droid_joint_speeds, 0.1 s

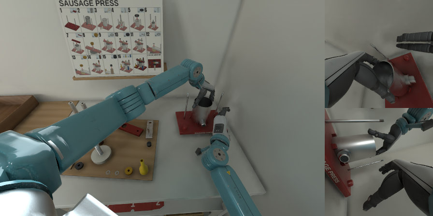R joints 29 -2 -44 82 -68 -50 45, 615 -40 109, 78 -38 -50, 62 37 69, 96, tips 15 -12 123, 21 106 124, 4 106 125. L joints 77 10 -54 47 56 -62 -4, 681 89 137, 0 0 -100, -85 53 0, 96, tips 15 12 123, 24 -104 125, 6 -106 126. Torso joints 347. Base. Head 27 41. Camera 129 38 551, 67 34 -66, 46 -89 0

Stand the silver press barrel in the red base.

[0.00, 0.00, 0.01, 0.04, 0.02, -0.01, -0.04, 0.00, 0.000, 0.000, 0.000, 0.000, 0.000, 0.000, 0.000, 0.000, 0.000, -0.03, -0.02, 0.13, 0.03, -0.11, -0.07, -0.01, 0.00, 0.000, 0.000, 0.000, 0.000, 0.000, 0.000, 0.000, 0.000, 0.000, -0.008, 0.000, 0.000, 0.00, 0.00, 0.00]
